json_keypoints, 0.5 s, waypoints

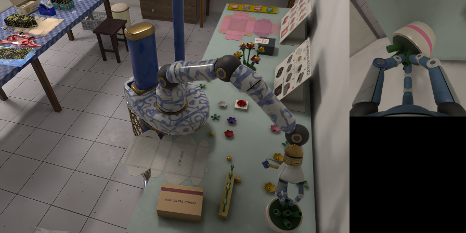R 730 21 167, 34 -34 -88, 29 92 -25, 11, tips 0 -14 147, 10 6 145, -13 8 147. Base. Camera 892 -553 1085, -59 40 -70, 60 80 -5
{"arm": {"points": [688.6, 62.0, 271.7, 725.0, 6.7, 170.4, 734.2, 35.8, 162.7], "thumb": [0.0, -14.5, 146.6], "index": [10.3, 5.9, 145.4], "middle": [-12.5, 7.9, 147.0]}, "base": [0.0, 0.0, 0.000]}

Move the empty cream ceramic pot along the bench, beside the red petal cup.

{"arm": {"points": [516.3, 155.1, 284.6, 563.8, 107.4, 183.8, 566.8, 140.3, 175.4], "thumb": [-1.0, 9.5, 131.7], "index": [-13.7, -7.1, 128.4], "middle": [14.4, -15.1, 123.1]}}
